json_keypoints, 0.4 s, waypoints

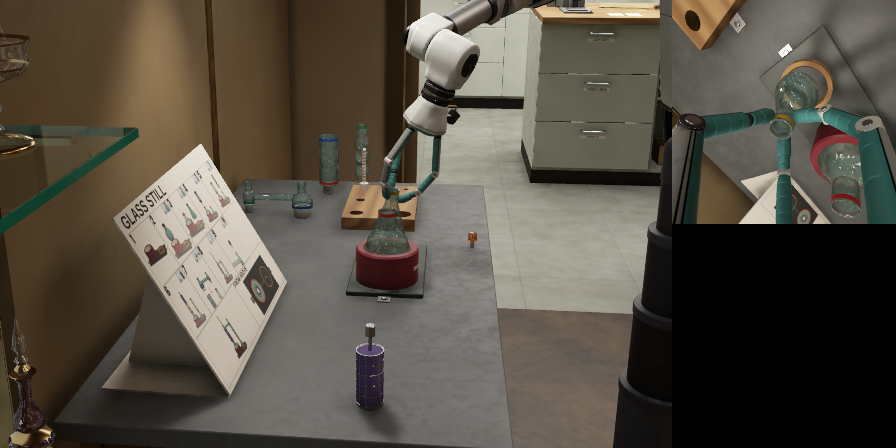R 468 -303 135, 37 -9 -93, -26 95 -19, 21, tips 0 -18 199, 14 9 199, -14 9 199. Base. Camera 510 1367 648, 4 -94 -33, -100 -4 -1
{"arm": {"points": [424.5, -292.4, 246.0, 473.8, -322.3, 138.7, 462.9, -283.1, 130.8], "thumb": [0.0, -17.7, 198.8], "index": [14.5, 9.0, 199.2], "middle": [-14.4, 8.5, 198.6]}, "base": [0.0, 0.0, 0.000]}

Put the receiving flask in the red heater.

{"arm": {"points": [435.7, -293.8, 231.9, 473.2, -314.2, 119.0, 466.0, -288.9, 115.2], "thumb": [0.0, -9.5, 196.3], "index": [5.7, 4.6, 196.5], "middle": [-3.6, -0.3, 194.4]}, "base": [0.0, 0.2, 0.000]}
